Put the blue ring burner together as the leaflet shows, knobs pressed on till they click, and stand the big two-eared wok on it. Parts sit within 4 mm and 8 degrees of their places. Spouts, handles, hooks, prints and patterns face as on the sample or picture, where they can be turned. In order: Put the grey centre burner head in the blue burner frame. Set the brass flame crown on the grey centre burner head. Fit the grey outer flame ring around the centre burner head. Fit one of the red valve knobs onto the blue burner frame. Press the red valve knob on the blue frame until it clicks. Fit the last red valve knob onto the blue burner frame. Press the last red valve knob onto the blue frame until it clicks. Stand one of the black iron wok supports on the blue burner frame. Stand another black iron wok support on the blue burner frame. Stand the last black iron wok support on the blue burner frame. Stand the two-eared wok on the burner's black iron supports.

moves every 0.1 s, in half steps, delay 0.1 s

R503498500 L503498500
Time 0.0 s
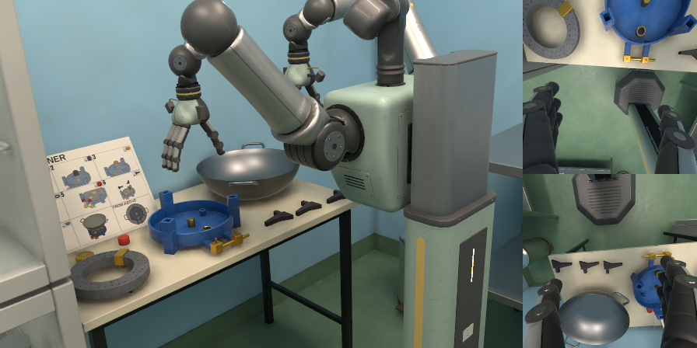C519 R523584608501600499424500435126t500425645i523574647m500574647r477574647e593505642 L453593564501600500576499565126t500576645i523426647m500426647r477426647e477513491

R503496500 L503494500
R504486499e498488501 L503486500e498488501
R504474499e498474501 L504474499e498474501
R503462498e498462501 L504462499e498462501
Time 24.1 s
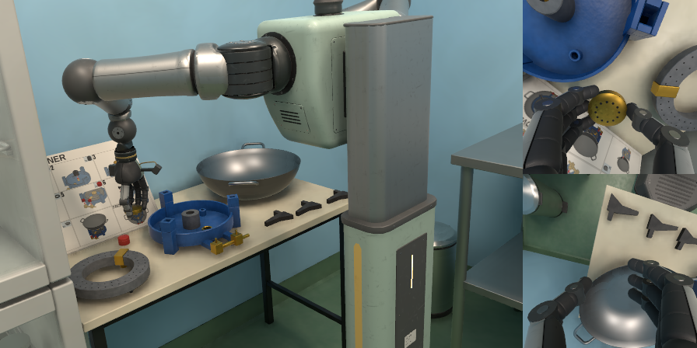C519 R537613693500600500451500413048t500467645i523532646m500532646r477532646e604514677 L400641603499600501486500401045t500529644i523477646m500466647r477474646e404539535

L606512549499524498500e518510569
L603520548500524500500
L596524546500522500500
L588524542502520499500
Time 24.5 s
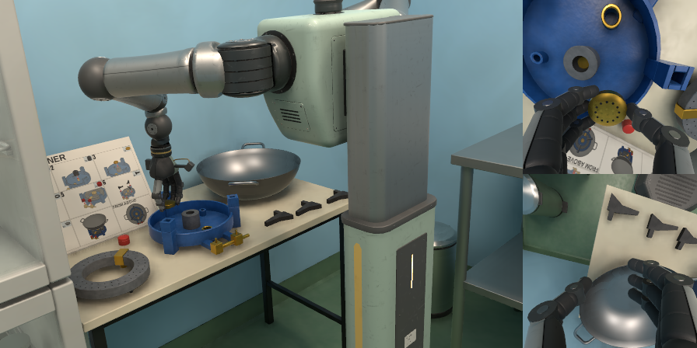C519 R537613693500600500451500413048t500467645i523532646m500532646r477532646e604513677 L423644615499600500468499405045t500529644i523477646m500466647r477474646e408540548

L565516531502514499500
L541510519500510500500
L518504507
hold
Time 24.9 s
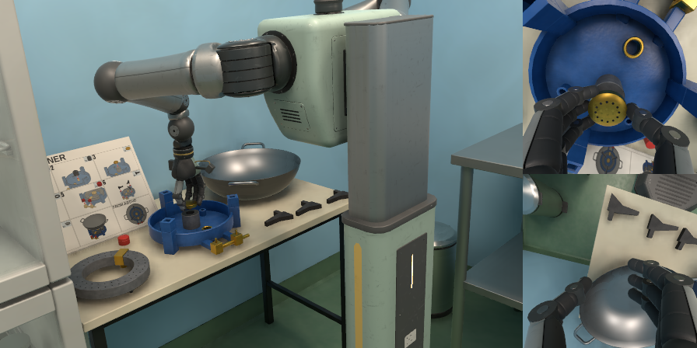C519 R537614693500600500451500413048t500467645i523532646m500532646r477532646e604514677 L435648621499600500459499409045t500529644i523477646m500466647r477474646e413544559

hold
hold
hold
L499502496505500496500
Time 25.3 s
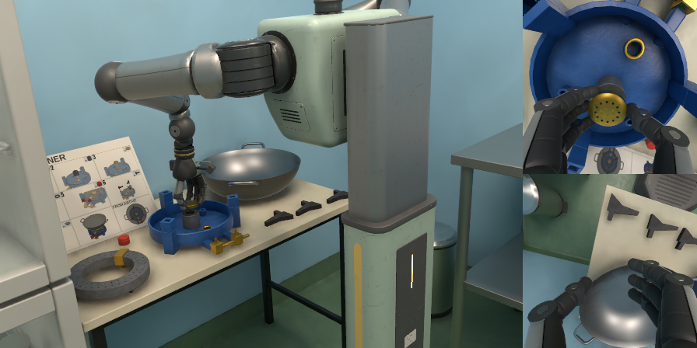C519 R537613693500600500451500413048t500467645i523532646m500532646r477532646e604514677 L435648621499600500459499409045t500529644i523477646m500466647r477474646e413544560

L500508493508498494500
L500516493506498495500
L499520496e498506494
L499518496500500497500
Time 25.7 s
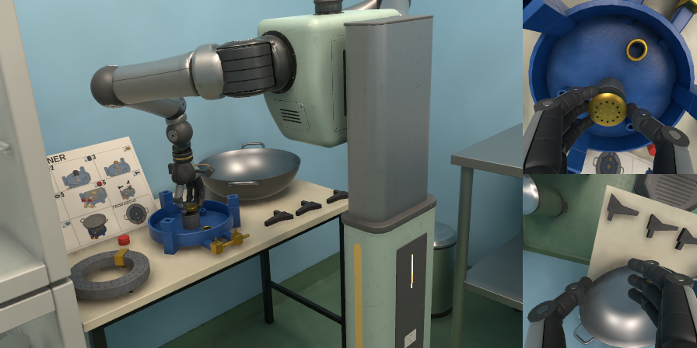C519 R537613693500600500451500413048t500467645i523532646m500532646r477532646e604514677 L435651620502600504460504408045t500529644i523477646m500466647r477474646e412546556

L502512499
hold
hold
hold
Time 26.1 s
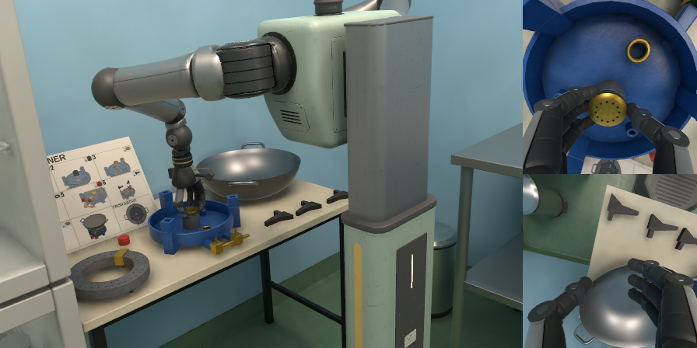C519 R537613693500600500451500413048t500467645i523532646m500532646r477532646e604514677 L435654620503600504460505408045t500529644i523477646m500466647r477475646e412547556

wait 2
L500498497501502502500t500481494i500506498m500518496r500509497
L500498497501504502500t500494498i500502499m500506499r500503499
Lt500501500i500499500m500499500r500499500
hold
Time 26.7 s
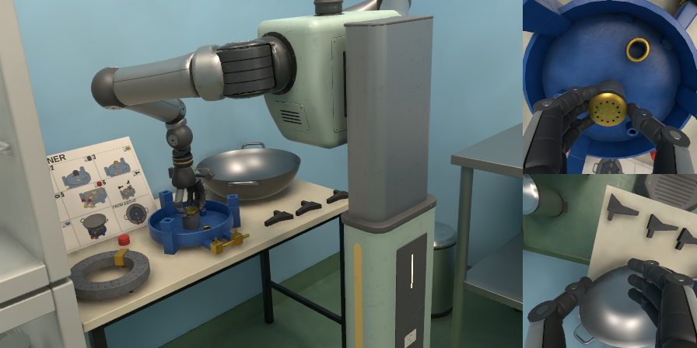C519 R537613693500600500451500413048t500467645i523532646m500532646r477532646e604514677 L435654620502600504459505409047t500530644i523477645m500466647r477474646e412547556

Li500499500m500499500r500499500
Lt500501500i500499500r500499500
Lt500502500i500497500m500497500r500497500
Lt500507500i500490501m500493500r500491500
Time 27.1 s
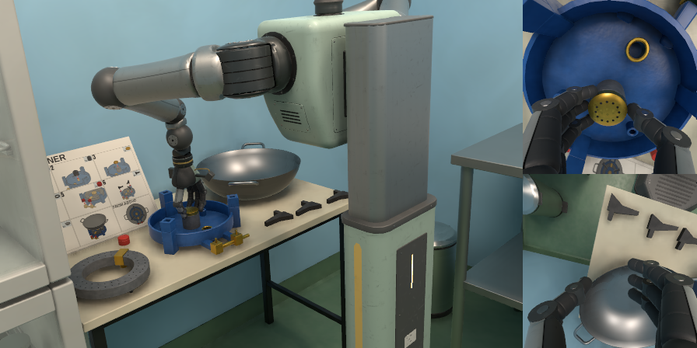C519 R537613693500600500451500413048t500467645i523532646m500532646r477532646e604514677 L435654620502600504459505409051t500532644i523475646m500464647r477472646e412547556

Lt500510500i500486501m500492500r500488500
Lt500507500m500495499r500491500
Li500494500m500499499r500496500
Lm500502500
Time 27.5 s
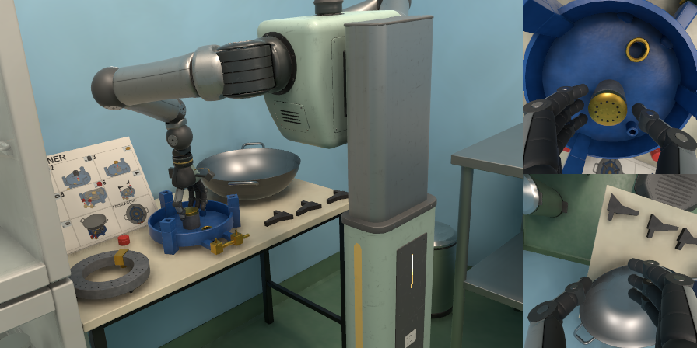C519 R537613693500600500451500413048t500467645i523532646m500532646r477532646e604514677 L435653620502600504459505409065t500540644i523462647m500457647r477462646e412547556

Lm500503500
L500494497m500503500
L498482497
L492470489499496498500t500498500i500502500m500502500r500502500
L470464470496488498500t500497500i500504500m500505500r500504500
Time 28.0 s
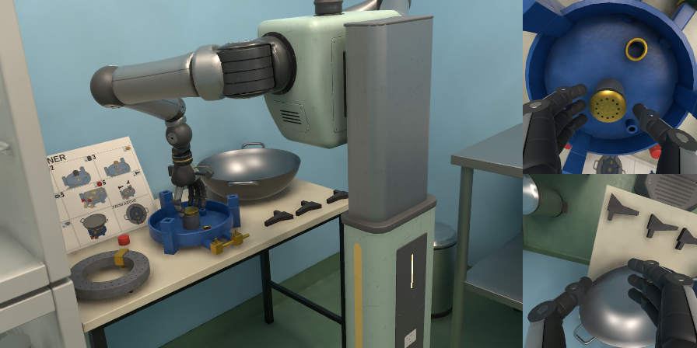C519 R537613693500600500451500413048t500467645i523532646m500532646r477532646e604514677 L435651620502600504459505409063t500540644i523461647m500460646r477461646e411546556

L448462449492480499500t500496500i500502500m500502500r500502500
L430468432490474500500t500487498i500506499m500506499r500506499
L421480424489470498500t500499500i500501500m500502500r500501500e480482443
L419490421487468499500t500493500i500505500m500505500r500505500e485480449
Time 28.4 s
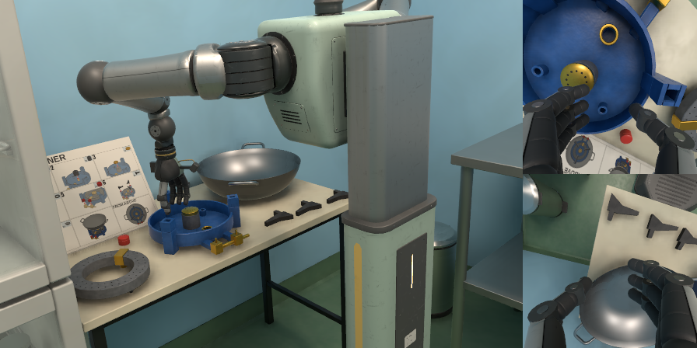C519 R537613693500600500451500413048t500467645i523532646m500532646r477532646e604514677 L423644609503600499474499403051t500533644i523466646m500465646r477466646e407542546

L416496420486466501500t500504501i500499500m500500501r500499500e489474461
L417500422487466502500i500499500r500499500e492484462
L419504423487468502500e494498465
L422516421487468502500e494508472
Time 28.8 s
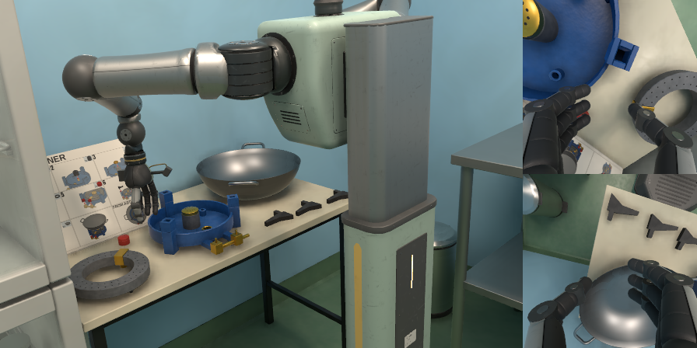C519 R537613693500600500451500413048t500467645i523532646m500532646r477532646e604514677 L405644591504599490499490401052t500535645i523466646m500466647r477466646e404537535

L421526424487468502500e497514482
L427534432488470504500e498520494
L436534440490474503500e500520503
L458528456492480503500
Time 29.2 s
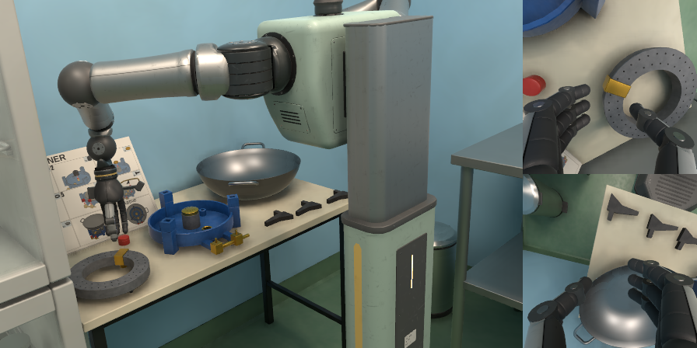C519 R537613693500600500451500413048t500467645i523532646m500532646r477532646e604514677 L388650575506598481522480404053t500536645i523466646m500465647r477466646e404540530

L475516473495488504500
L491508487
hold
L503498500500500500500
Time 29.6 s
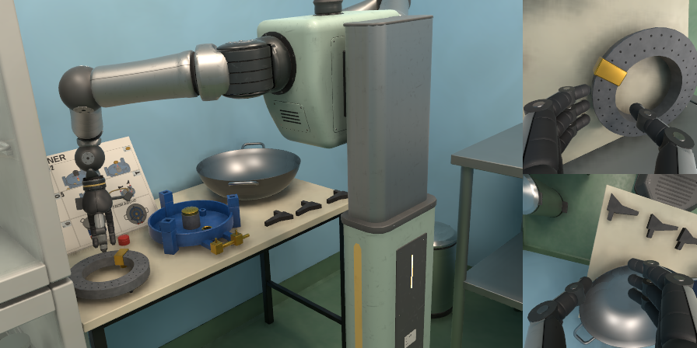C519 R537613693500600500451500413048t500467645i523532646m500532646r477532646e604514677 L383653570507597479530478407053t500536645i523466646m500465647r477466646e404542530

hold
hold
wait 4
L503512500500498500500
L504526502
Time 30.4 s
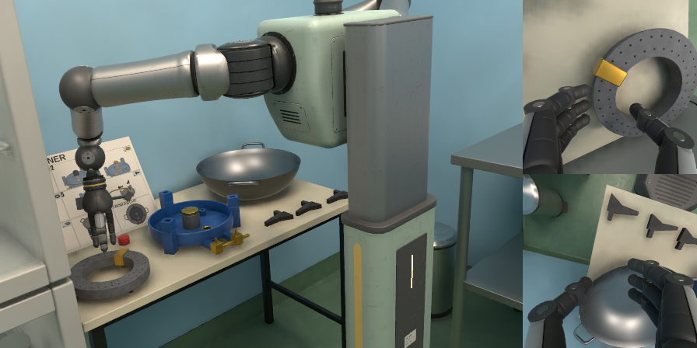C519 R537613693500600500451500413048t500467645i523532646m500532646r477532646e604514677 L384653570507597479530478407053t500536645i523466646m500465647r477466646e404543530

L504536502500498500500
L503538500t500498500i500501500m500502499r500501500
L501534502501498502500t500495500i500505500m500505499r500504500
L502526499
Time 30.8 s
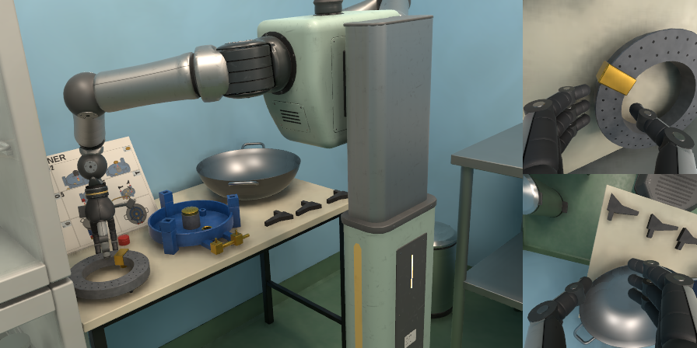C519 R537613693500600500451500413048t500467645i523532646m500532646r477532646e604514677 L384661571507597479531477408053t500536645i523466646m500466647r477466646e405547533

L502514499t500495500i500505500m500504500r500504500
Lt500495500i500505500m500504500r500504500
Lt500495500i500505500m500504500r500504500
Lt500495500i500505500m500504500r500504500
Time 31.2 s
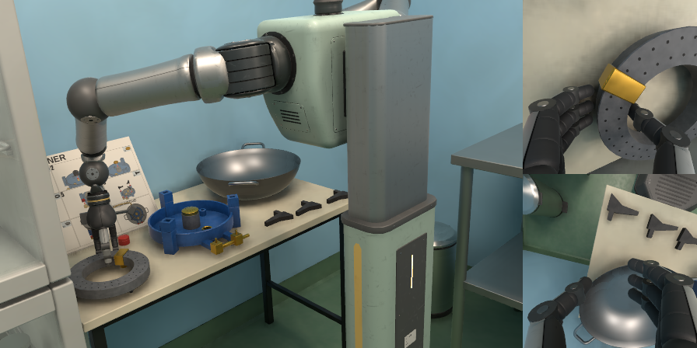C519 R537613693500600500451500413048t500467645i523532646m500532646r477532646e604514677 L384665571507597479532478408042t500531645i523471646m500471646r477470646e405549534

Lt500500501i500504500m500504500r500504500
Lt500501500i500504500m500504500r500504500
Li500504500m500499500r500504500
Li500504500r500504500
Li500499500r500504500
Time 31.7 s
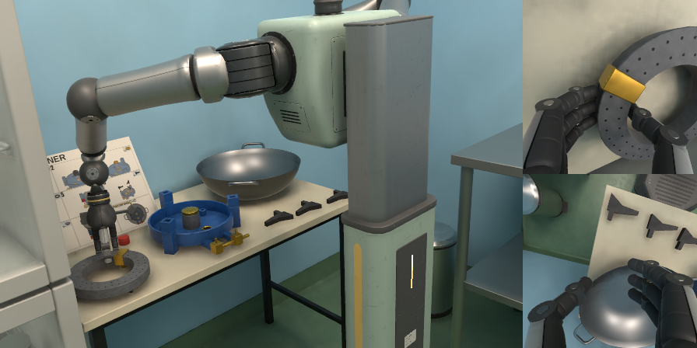C519 R537613693500600500451500413048t500467645i523532646m500532646r477532646e604514677 L384664571507598479532478408038t500530645i523478647m500474646r477476646e405549534

Lt500492498i500503499m500503499r500502499
Lt500477492i500511496m500512497r500510497
Lt500464484i500519494m500519495r500517494
L502496499t500462480i500521492m500520493r500521492
L500484500493500498500i500522492r500522492
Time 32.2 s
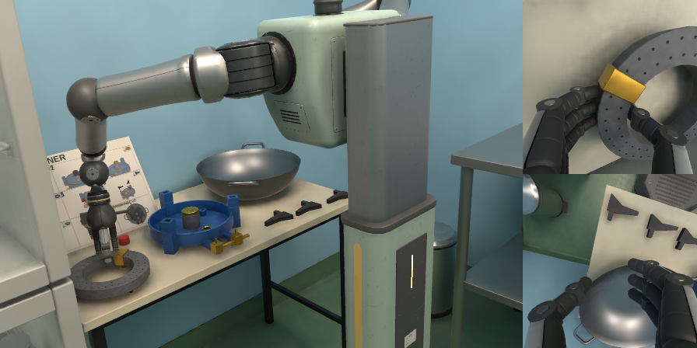C519 R537613693500600500451500413048t500467645i523532646m500532646r477532646e604514677 L384665571507598479532478408033t500526644i523479646m500476646r477478646e405549533

L500470500488502497500m500520493
L504454502486506495500
L512442503485510493500t500462480m500519494r500521493
L526434511492526496500e500456530
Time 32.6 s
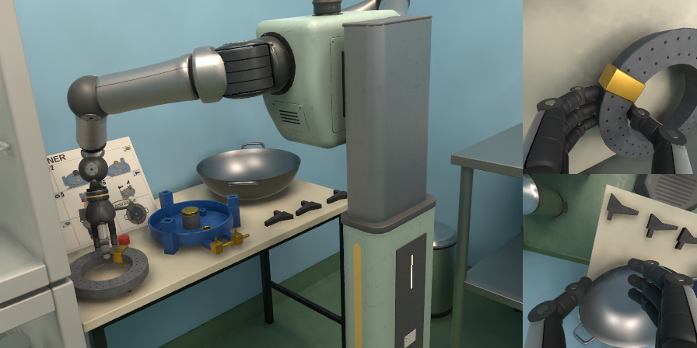C519 R537613693500600500451500413048t500467645i523532646m500532646r477532646e604514677 L384661571508596475530473408032t500527645i523480646m500477645r477478645e405548536

Re496500501 L539424519500544497500e498438514
Re494500502 L544424520502552496500e500440503
L546428518502552496500e500446500
L544434520505552496500
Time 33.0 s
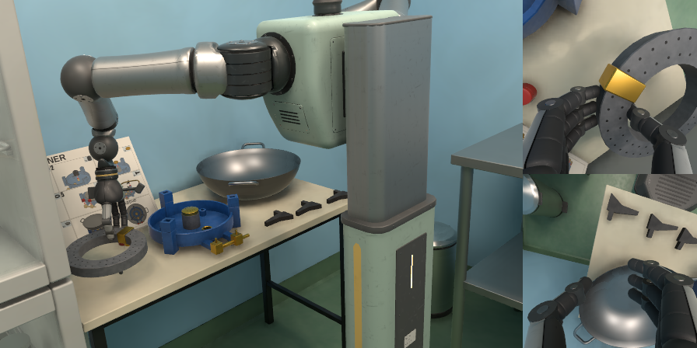C519 R537613693500600500451500413048t500467645i523532646m500532646r477532646e605514677 L391647576503597476502476403032t500527645i523480646m500477645r477479645e404536534

L545436521505552496500
L551444525502554499500
L556452528498554501500
L561466532495554504500
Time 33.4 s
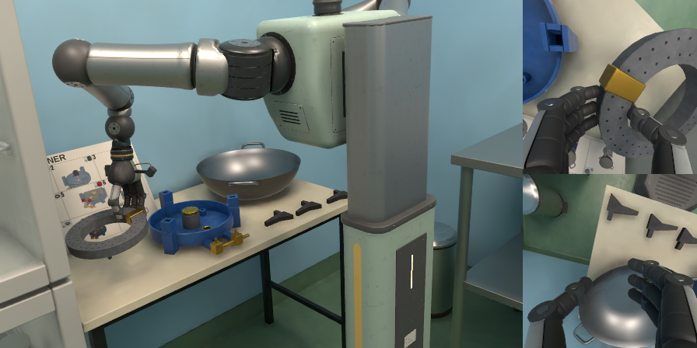C519 R537613693500600500451500413048t500467645i523532646m500532646r477532646e605514677 L400635581497599484463484408032t500527645i523480646m500477645r477479645e404528529

L565480534493554508500e513482565
L569488536493552510500e517486577
L570490538496552511500e521488579
L571492535494554512500e524486579
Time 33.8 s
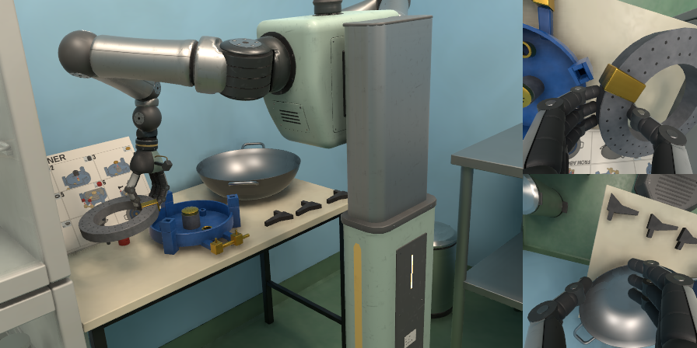C519 R537613693500600500451500413048t500467645i523532646m500532646r477532646e604514677 L414632589488599488430483430032t500527645i523480646m500477645r477479645e405524537

L571492535492554513500e527490584
L570490538491554514500e530488585
L569492536492552513500t500461479i500520493r500520493e532488581
L568492535495552514500e533490575
